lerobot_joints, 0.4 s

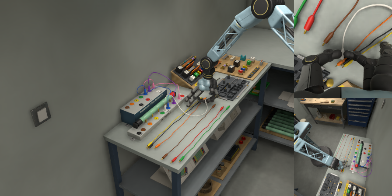R joints 31 54 13 94 -16 32 -44, 739 -251 17, 5 2 -100, 82 57 5, 3, tips 0 -15 158, 30 112 167, 0 12 160, -30 113 167. Torso joints 605. Base. Camera 141 1331 1099, 46 -71 -52, -86 -51 -7
{"j1.pos": 30.5, "j2.pos": 54.4, "j3.pos": 13.3, "j4.pos": 93.5, "j5.pos": -16.4, "j6.pos": 31.7, "j7.pos": -43.9, "grip.pos": 2, "thumb_x.pos": 0.0, "thumb_y.pos": -15.2, "thumb_z.pos": 157.8, "index_x.pos": 30.3, "index_y.pos": 112.3, "index_z.pos": 166.5, "middle_x.pos": 0.0, "middle_y.pos": 11.5, "middle_z.pos": 160.3, "ring_x.pos": -30.3, "ring_y.pos": 112.5, "ring_z.pos": 166.8, "t1.pos": 604.9, "forward.pos": 0.0, "left.pos": 0.0, "turn_left.pos": 0.0}

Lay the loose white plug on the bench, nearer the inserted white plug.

{"j1.pos": 30.8, "j2.pos": 52.5, "j3.pos": 13.8, "j4.pos": 94.1, "j5.pos": -16.0, "j6.pos": 33.2, "j7.pos": -44.1, "grip.pos": 0, "thumb_x.pos": 0.0, "thumb_y.pos": 2.2, "thumb_z.pos": 146.3, "index_x.pos": 30.3, "index_y.pos": 99.1, "index_z.pos": 174.6, "middle_x.pos": 0.0, "middle_y.pos": -16.0, "middle_z.pos": 140.5, "ring_x.pos": -30.3, "ring_y.pos": 101.8, "ring_z.pos": 173.3, "t1.pos": 604.9, "forward.pos": -0.1, "left.pos": 0.0, "turn_left.pos": 0.0}
